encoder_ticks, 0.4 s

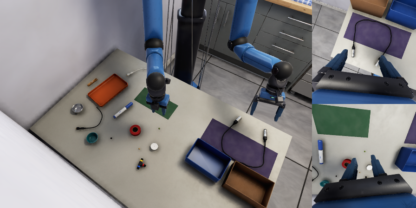R joints -8 19 95 3 -113 23, 536 -139 996, 0 5 -100, 23 97 5, 42. L joints 23 5 111 11 -93 141, 518 354 1003, 43 -2 -90, -29 -95 -12, 94. Torso joints 790. Base. Camera 1033 -88 1857, -52 -7 -85, -10 99 -2
1956,2269,3125,2084,757,2308,42,2307,2105,3317,2172,991,3656,94,790,0,0,2048

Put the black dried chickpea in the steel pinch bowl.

2020,2269,3108,2131,788,2453,28,2307,2105,3317,2171,991,3656,94,789,0,0,2048
